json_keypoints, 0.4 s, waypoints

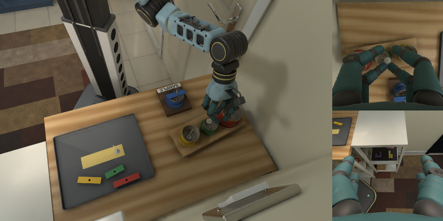R 391 -288 248, 60 48 -65, 59 -81 -5, 112, tips 19 -66 131, 19 66 131, -19 66 131, -19 -66 131. L 238 633 184, 33 22 -92, 56 -83 1, 12, tips 19 14 131, 19 -14 131, -19 -8 130, -19 7 130. Base. Camera 546 514 734, -45 -7 -89, -27 96 6
{"right": {"points": [319.4, -345.5, 325.9, 352.1, -235.4, 251.5, 430.0, -341.4, 245.4], "thumb": [18.6, -65.9, 131.2], "index": [18.6, 65.7, 131.2], "middle": [-18.6, 65.7, 131.2], "ring": [-18.6, -65.7, 131.2]}, "left": {"points": [198.2, 607.0, 293.8, 247.3, 619.7, 183.8, 229.5, 646.2, 183.6], "thumb": [18.8, 14.2, 131.0], "index": [18.6, -14.0, 130.9], "middle": [-18.6, -8.0, 130.0], "ring": [-18.6, 7.3, 129.8]}, "base": [0.0, 0.0, 0.000]}

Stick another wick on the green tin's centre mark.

{"right": {"points": [319.9, -346.2, 325.6, 352.6, -236.0, 251.2, 430.5, -342.0, 244.9]}, "left": {"points": [189.8, 618.5, 263.3, 238.7, 632.9, 153.5, 220.1, 659.4, 153.4], "thumb": [18.8, 14.4, 131.1], "index": [18.6, -14.3, 131.0], "middle": [-18.6, -5.0, 128.9], "ring": [-18.6, 3.9, 128.2]}, "base": [0.4, -0.2, -0.001]}
